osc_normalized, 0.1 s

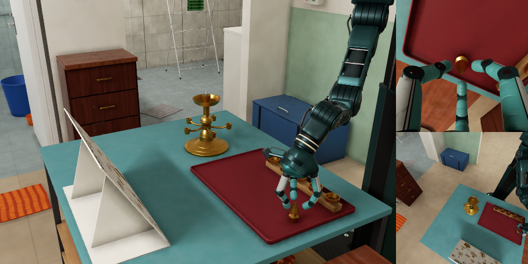R 455 453 70, 0 0 -100, -93 -36 0, 38, tips 0 -27 153, 23 14 153, -24 14 152. Base. Camera 809 1338 677, -9 -91 -40, -99 11 -1

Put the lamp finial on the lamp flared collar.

[0.003, 0.000, -0.057, 0.000, 0.000, 0.000, 0.48, 0.000, 0.000, 0.000, 0.000, 0.000, 0.000, 0.000, 0.000, 0.000, 0.000, 0.000, 0.000]
